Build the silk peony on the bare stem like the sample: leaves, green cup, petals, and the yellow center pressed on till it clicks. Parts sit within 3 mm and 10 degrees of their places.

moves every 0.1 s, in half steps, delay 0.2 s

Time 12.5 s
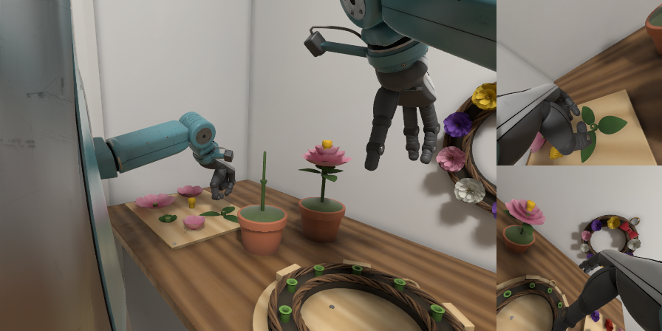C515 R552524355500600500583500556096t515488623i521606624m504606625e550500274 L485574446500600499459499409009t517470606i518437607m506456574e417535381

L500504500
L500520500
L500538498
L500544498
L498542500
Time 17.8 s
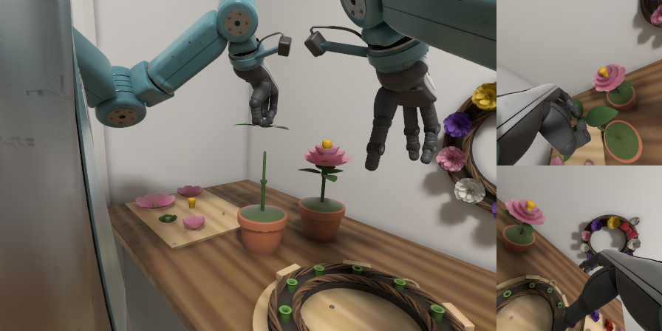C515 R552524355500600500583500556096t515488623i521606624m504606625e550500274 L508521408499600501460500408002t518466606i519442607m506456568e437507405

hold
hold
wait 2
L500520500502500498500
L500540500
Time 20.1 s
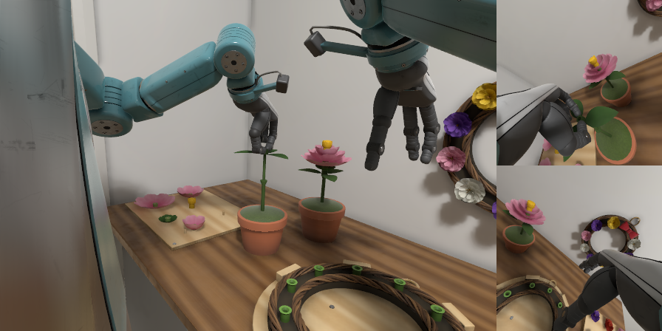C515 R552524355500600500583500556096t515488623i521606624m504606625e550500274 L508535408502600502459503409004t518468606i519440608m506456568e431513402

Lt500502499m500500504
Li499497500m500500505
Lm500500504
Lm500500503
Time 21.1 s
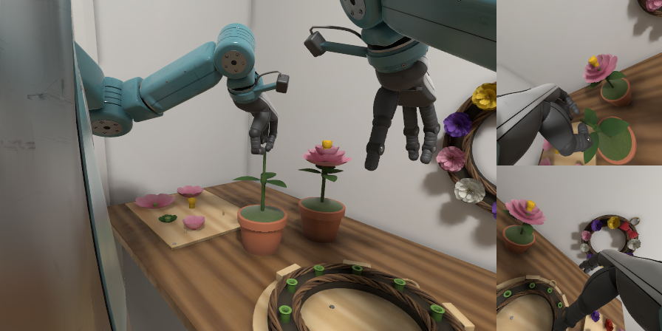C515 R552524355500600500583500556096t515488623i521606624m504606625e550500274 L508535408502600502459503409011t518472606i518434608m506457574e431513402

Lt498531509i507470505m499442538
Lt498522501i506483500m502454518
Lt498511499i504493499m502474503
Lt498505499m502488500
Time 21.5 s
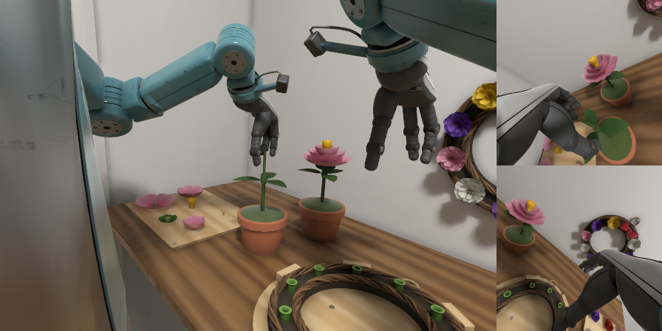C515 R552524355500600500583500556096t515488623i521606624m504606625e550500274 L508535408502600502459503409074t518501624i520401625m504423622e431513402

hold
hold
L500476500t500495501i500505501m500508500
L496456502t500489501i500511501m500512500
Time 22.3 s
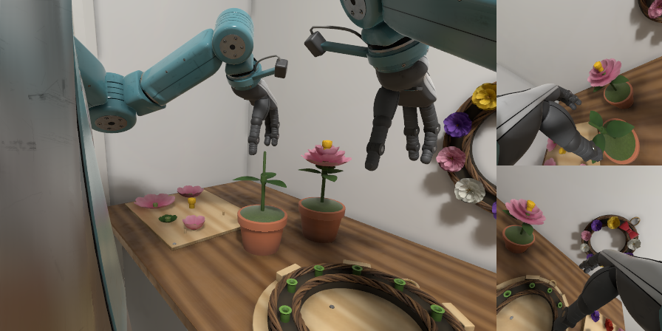C515 R552524355500600500583500556096t515488623i521606624m504606625e550500274 L505527409502600503459503409081t515501624i524406626m507405626e428509405

L401524543t501478499i499510500m500510499e370464507
L407546541t500496500i500503500m500503500e369460495
L418566534498500500500t500488499i500506500m500508499e381450490
L428580529t499507500i501500500m500499500e403440489
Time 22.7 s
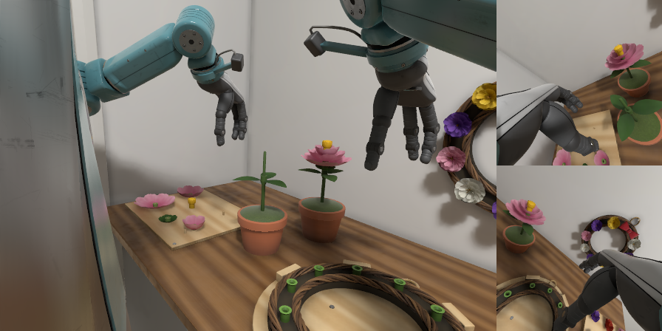C515 R552524355500600500583500556096t515488623i521606624m504606625e550500274 L488528417501600502459502409063t515491625i524413626m507412626e409504407

L432588529m500499500
L434590529498500502500
L434590527t500503500
L436588527
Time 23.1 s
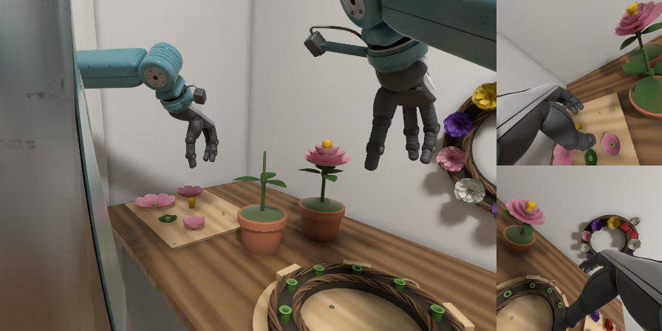C515 R552524355500600500583500556096t515488623i521606624m504606625e550500274 L472544424501600501459501409055t515487625i524417626m507417625e387492405

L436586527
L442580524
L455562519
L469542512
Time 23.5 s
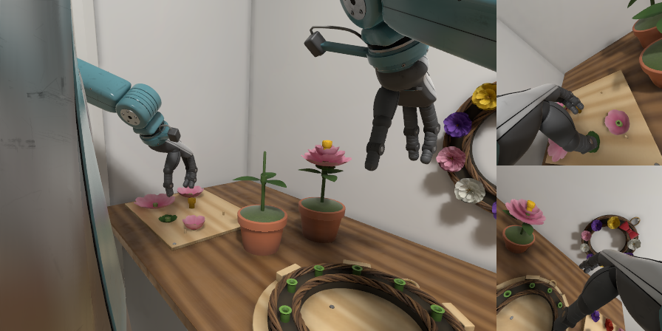C515 R552524355500600500583500556096t515488623i521606624m504606625e550500274 L456564430500600500459500409058t515490625i524417626m507417625e381481404

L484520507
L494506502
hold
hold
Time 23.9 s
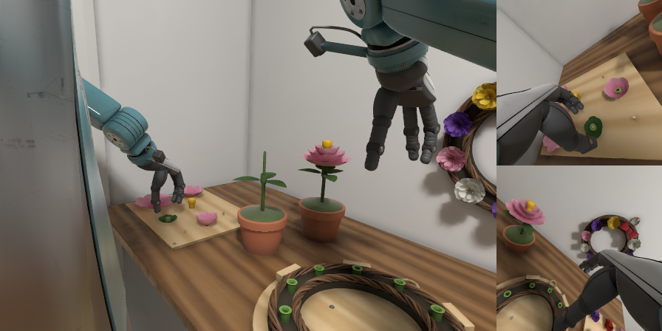C515 R552524355500600500583500556096t515488623i521606624m504606625e550500274 L451572432500600500459500409058t515490625i524417626m507417625e381482404

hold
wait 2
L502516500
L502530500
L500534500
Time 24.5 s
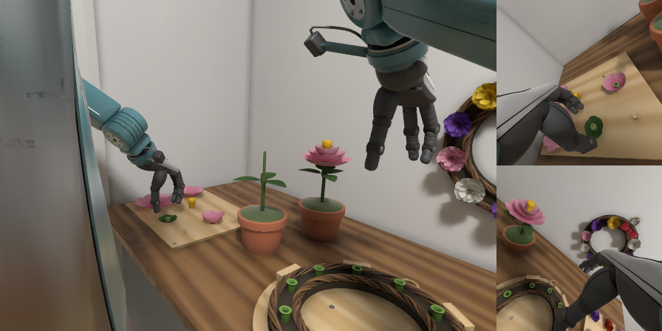C515 R552524355500600500583500556096t515488623i521606624m504606625e550500274 L451572432500600500459500409058t515490625i524417626m507417625e381481404

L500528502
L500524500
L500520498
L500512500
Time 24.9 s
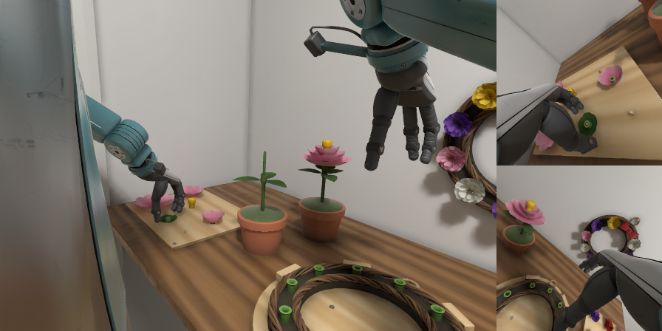C515 R552524355500600500583500556096t515488623i521606624m504606625e550500274 L451579433500600500459500409058t515490625i524417626m507416625e380489402

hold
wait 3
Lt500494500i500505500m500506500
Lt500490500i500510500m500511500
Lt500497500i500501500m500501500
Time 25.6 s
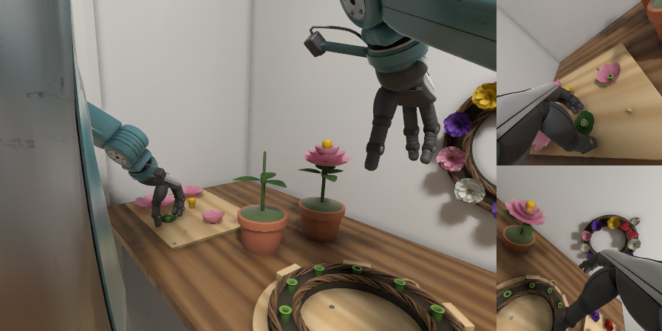C515 R552524355500600500583500556096t515488623i521606624m504606625e550500274 L451581433500600500459500409058t515490625i524417626m507417625e380492401

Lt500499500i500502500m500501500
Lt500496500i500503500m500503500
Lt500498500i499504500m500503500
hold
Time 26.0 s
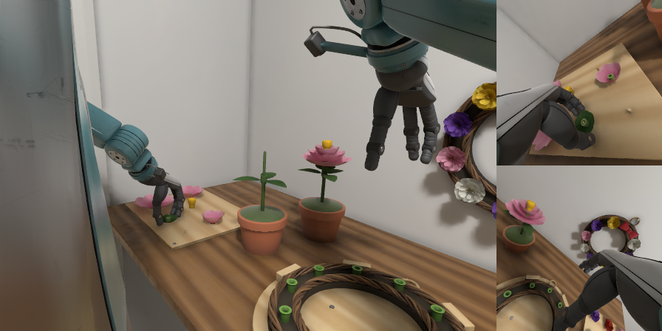C515 R552524355500600500583500556096t515488623i521606624m504606625e550500274 L451581433500600500459500409048t515484625i524422626m507421625e380492401

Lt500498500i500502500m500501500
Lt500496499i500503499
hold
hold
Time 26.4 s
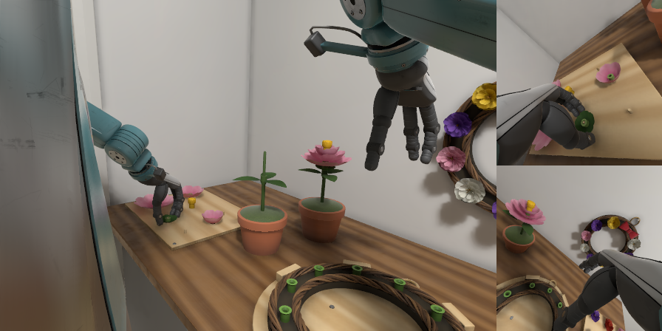C515 R552524355500600500583500556096t515488623i521606624m504606625e550500274 L451581433500600500459500409043t515483625i524425626m507424625e380492401

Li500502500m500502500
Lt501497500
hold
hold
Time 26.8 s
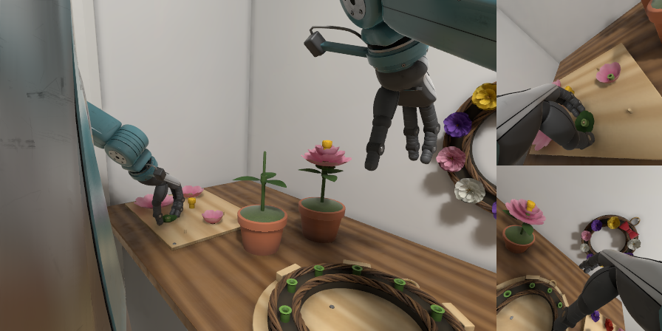C515 R552524355500600500583500556096t515488623i521606624m504606625e550500274 L451581433500600500459500409042t515482624i524426625m507425625e380492401

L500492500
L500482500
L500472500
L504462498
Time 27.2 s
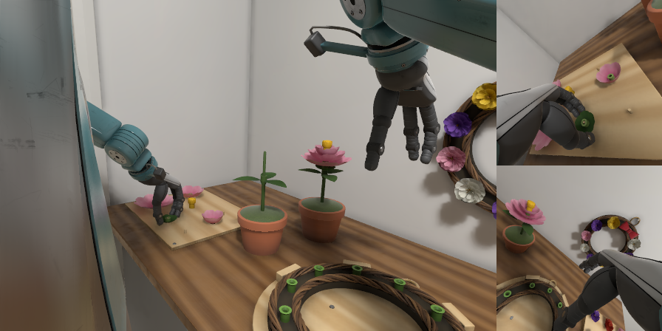C515 R552524355500600500583500556096t515488623i521606624m504606625e550500274 L451580433500600500459500409042t515482624i524426626m507425626e380490402

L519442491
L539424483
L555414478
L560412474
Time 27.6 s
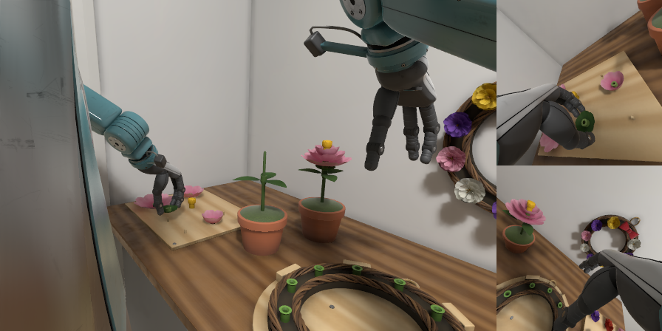C515 R552524355500600500583500556096t515488623i521606624m504606625e550500274 L452572432500600500459500409042t515482624i524426626m507425626e381484404

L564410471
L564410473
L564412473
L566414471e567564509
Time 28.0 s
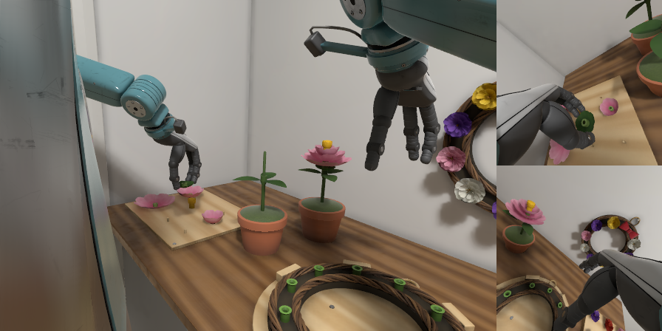C515 R552524355500600500583500556096t515488623i521606624m504606625e550500274 L466551426500600500459500409042t515482624i524426626m507425626e385489405

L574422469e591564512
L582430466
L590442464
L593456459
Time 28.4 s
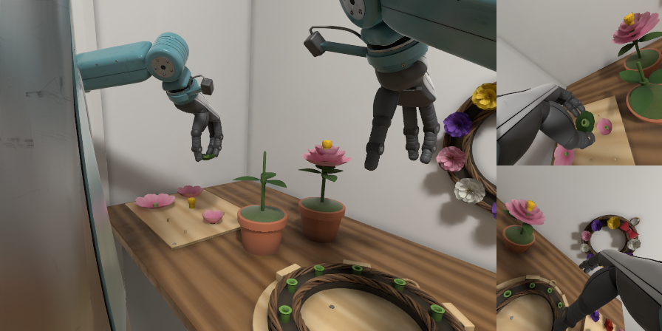C515 R552524355500600500583500556096t515488623i521606624m504606625e550500274 L479535420500600500459500409042t515482624i524426626m507425626e396499406

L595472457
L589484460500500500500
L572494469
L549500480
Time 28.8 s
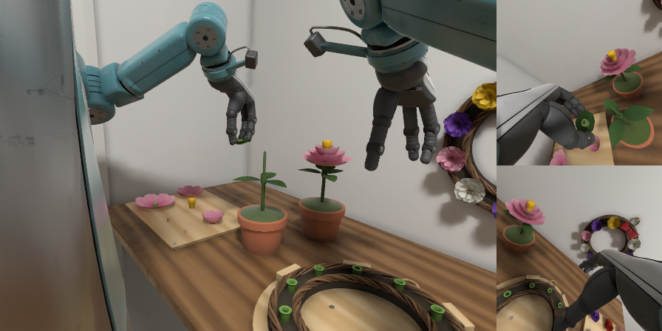C515 R552524355500600500583500556096t515488623i521606624m504606625e550500274 L500525411500600500459500409042t515482624i524426626m507425626e429509405

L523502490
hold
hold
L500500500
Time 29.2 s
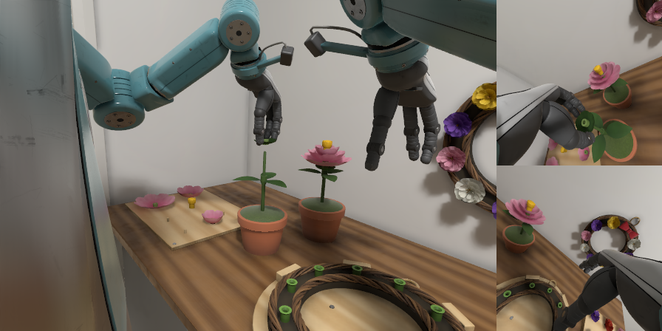C515 R552524355500600500583500556096t515488623i521606624m504606625e550500274 L509525407500600500459500409042t515482624i524426626m507425626e436509403

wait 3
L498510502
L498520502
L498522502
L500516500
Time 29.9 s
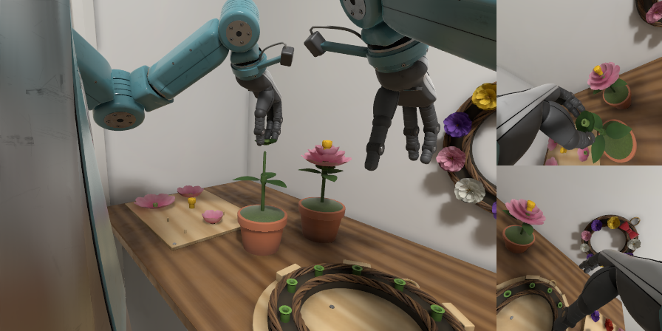C515 R552524355500600500583500556096t515488623i521606624m504606625e550500274 L509526407500600500459500409042t515482624i524426626m507425626e436509403

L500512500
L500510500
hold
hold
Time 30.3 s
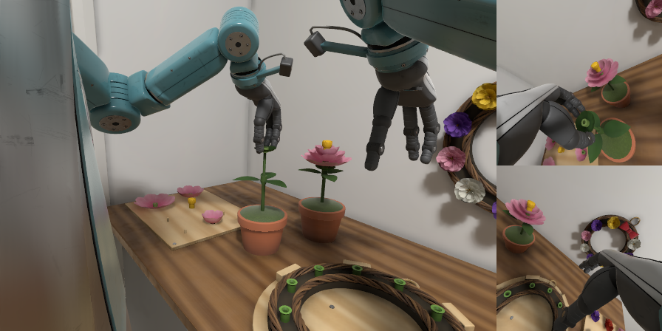C515 R552524355500600500583500556096t515488623i521606624m504606625e550500274 L509529407500600500459500409042t515482624i524426626m507425626e434511403

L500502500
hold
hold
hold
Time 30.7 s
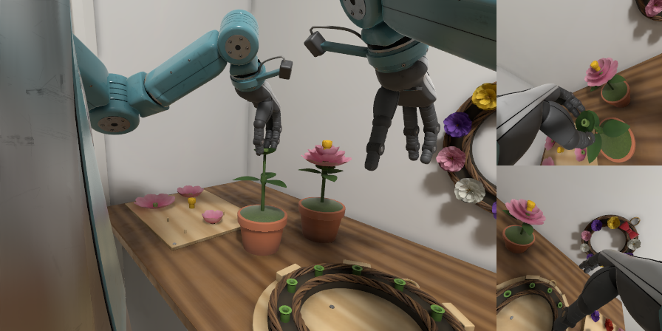C515 R552524355500600500583500556096t515488623i521606624m504606625e550500274 L509530407500600500459500409042t515482624i524426626m507425626e434511403

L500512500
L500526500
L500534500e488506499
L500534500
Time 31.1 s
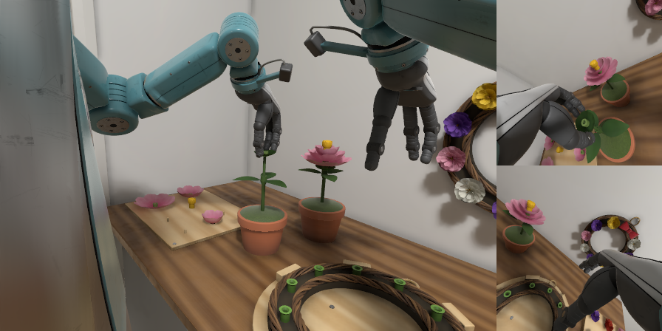C515 R552524355500600500583500556096t515488623i521606624m504606625e550500274 L509533407500600500459500409042t515482624i524426626m507425626e433512402

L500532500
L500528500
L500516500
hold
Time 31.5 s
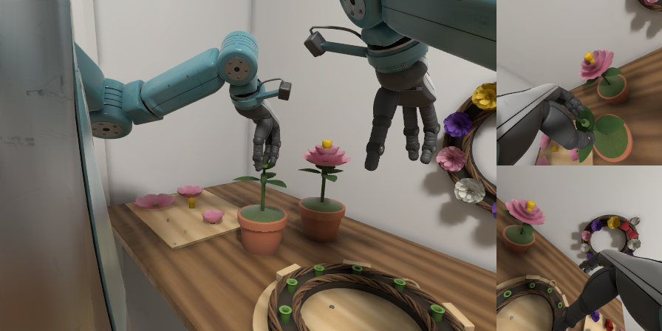C515 R552524355500600500583500556096t515488623i521606624m504606625e550500274 L509540407500600500459500409042t515482624i524426626m507425626e431514401

hold
L500500500
Lt499498500
Lt500499500i500501500m500501500
Lt500501500i500499500m500499500
Li500498500m500498500
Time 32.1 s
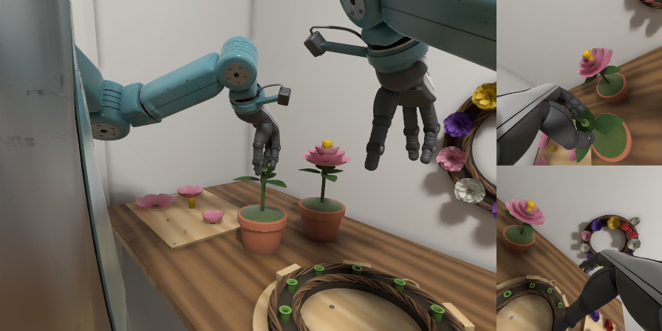C515 R552524355500600500583500556096t515488623i521606624m504606625e550500274 L509540407500600500459500409042t515483625i524426626m507426626e431514401

Lt500502500i500497500m500497500
Lt500503500i500497500m500497500
Lt500504500i500495500m500495500
Lt500503500
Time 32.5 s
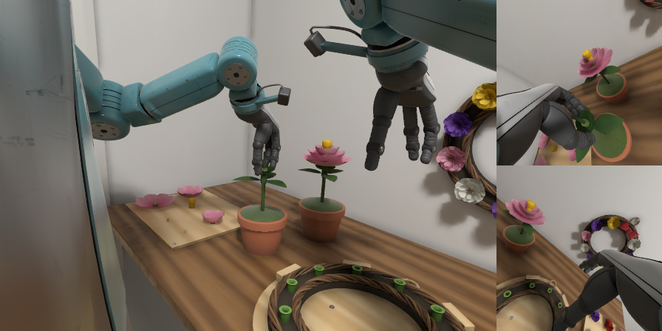C515 R552524355500600500583500556096t515488623i521606624m504606625e550500274 L509540407500600500459500409045t515484625i524424626m507423626e431514401

Lm500498500
hold
Lt501500500
hold
hold
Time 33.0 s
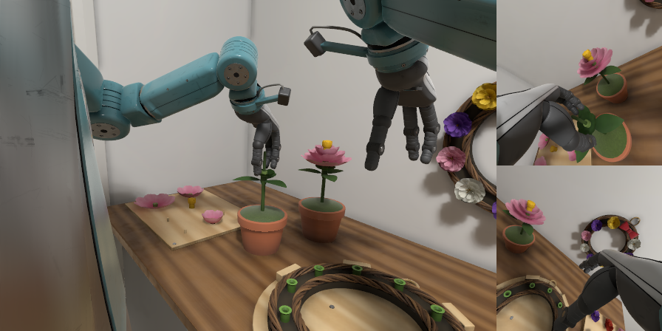C515 R552524355500600500583500556096t515488623i521606624m504606625e550500274 L509540407500600500459500409053t515487625i524419626m507419626e431514401

Li499499500m500501499
Lt500506501i498493501m499511495
Lt500515501i495484501m498527480
Lt500521499i494479499m499533462
Lt500519498i494483497m501524457
Li495491497m501511469
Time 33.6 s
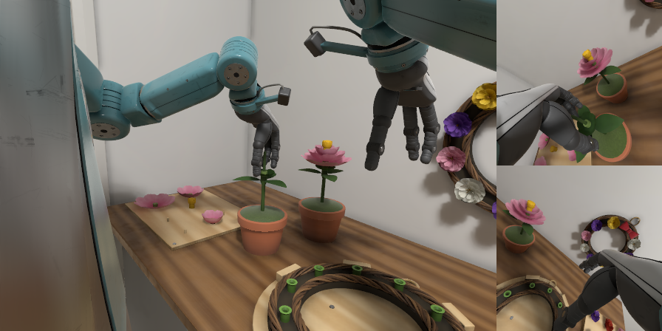C515 R552524355500600500583500556096t515488623i521606624m504606625e550500274 L509540407500600500459500409060t515500626i520404627m505445606e431514401

Lm501503486
Lt500502499m500501495
Li500497499
Lt500501500
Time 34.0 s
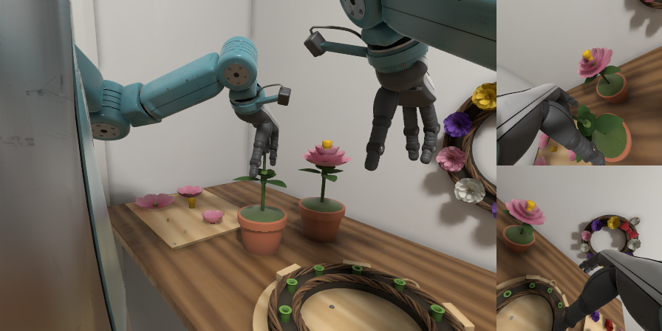C515 R552524355500600500583500556096t515488623i521606624m504606625e550500274 L509540407500600500459500409070t515511623i515397625m506456576e431514401

hold
Lt500498501i500501500
L500486500t500488501i500507501
L500464500t500484501i500512501
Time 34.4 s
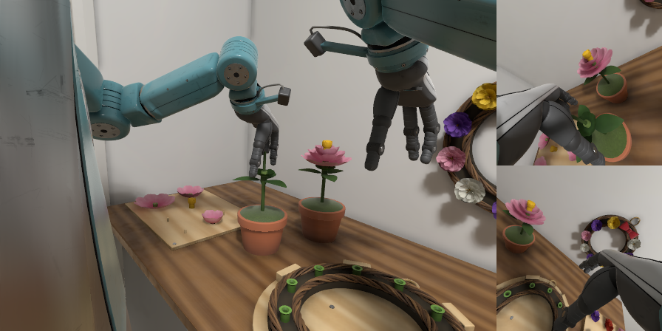C515 R552524355500600500583500556096t515488623i521606624m504606625e550500274 L509540407500600500459500409071t515512623i515396624m506456575e431514401

L500446500t500486499i500510500
L500436500t500490495
L481446513t500490488i500507491
L450466534t501489484i500510484
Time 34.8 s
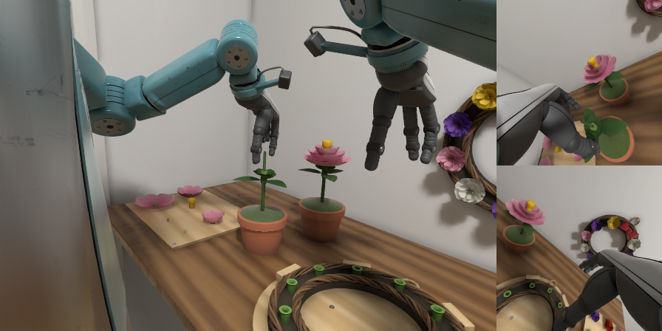C515 R552524355500600500583500556096t515488623i521606624m504606625e550500274 L509530407500600500459500409047t515495623i515410626m506456575e434511403

L425484551t501491487i501511483
L412492560t501489492i501509489e395470522
L408502563t501490497i501510496e383462516
L408514563t501489499i501510499e378454507
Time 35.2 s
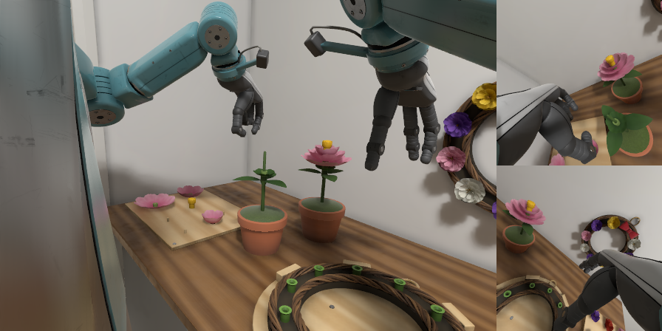C515 R552524355500600500583500556096t515488623i521606624m504606625e550500274 L495525417500600500459500409028t516483607i516423609m506456575e419506407

L410528561t500498499i500503499m500500499
L414538558t500492497i501509496m500500497
L420552554t500503500i501503500m501500500
L425564551t500500501i500503501m500500501
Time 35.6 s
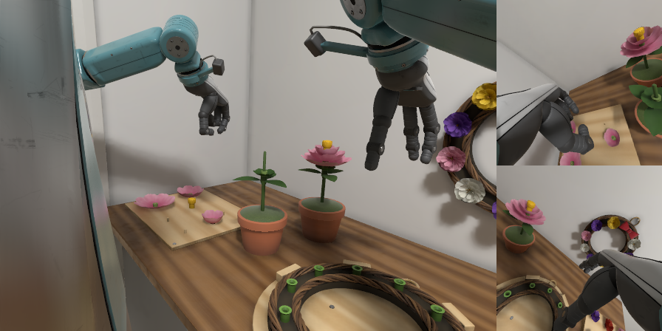C515 R552524355500600500583500556096t515488623i521606624m504606625e550500274 L476531430500600500459500409015t517474606i517431607m506456574e393495407

L431572547t501500501
L433574545t500498499i500503499
L433576545t501488495i502513494m500500497e502416502
Re500498498 L431576545t499500500i500501500m500500499e502462500
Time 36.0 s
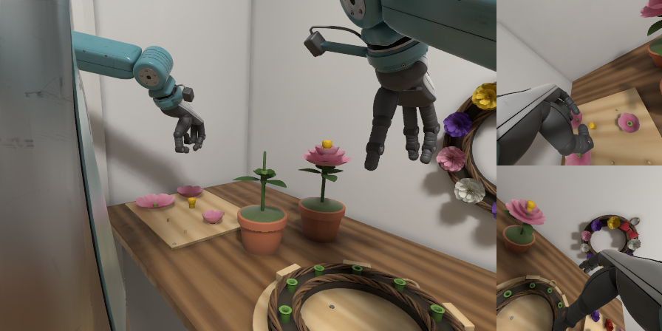C515 R552524355500600500583500556096t515488623i521606624m504606625e550500274 L463543439500600500459500409013t517473606i517434608m506456574e383478406

L431576545t500501502i499497502m500500501
L431576545t500505503m500500502
L435574545
L437570543
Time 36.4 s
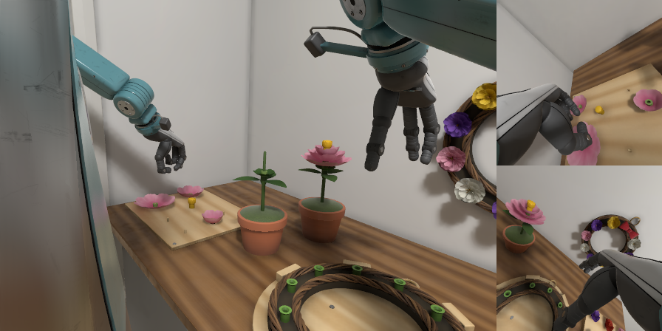C515 R552524355500600500583500556096t515488623i521606624m504606625e550499274 L447561450500600500459500409010t517471606i518436608m506456574e383468406

L448558536
L464542525
L479524514
L490510507
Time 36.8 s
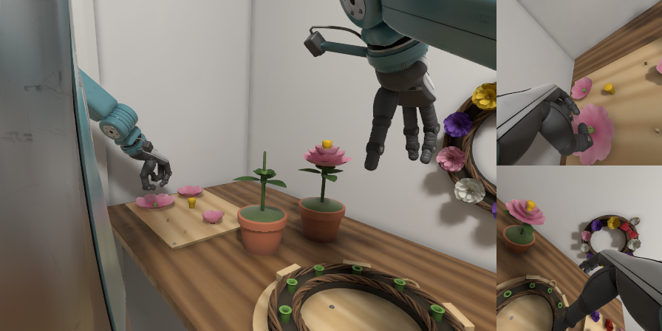C515 R552524355500600500583500556096t515488623i521606624m504606625e550499274 L437572457500600500459500409011t518472607i517435608m506456574e382474405

L498502502
hold
hold
hold
hold
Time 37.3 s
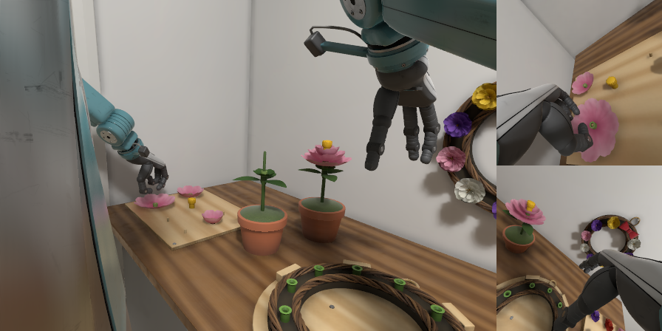C515 R552524355500600500583500556096t515488623i521606624m504606625e550499274 L435575458500600500459500409011t518472607i517435608m506456574e381477405

L502514500
L502528500
L500536500
L500534500
L500530500
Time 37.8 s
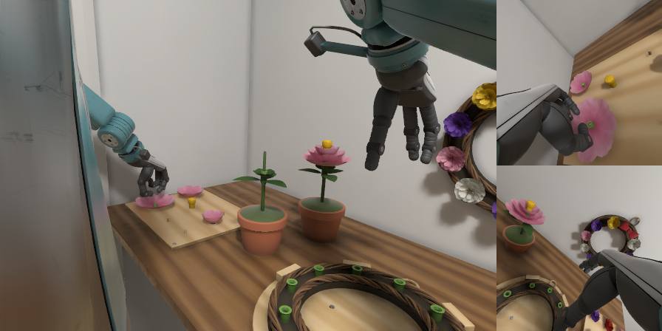C515 R552524355500600500583500556096t515488623i521606624m504606625e550499274 L435578458500600500459500409011t518472607i517435608m506456574e381483404

L500528500
L500518500
hold
Li500499500
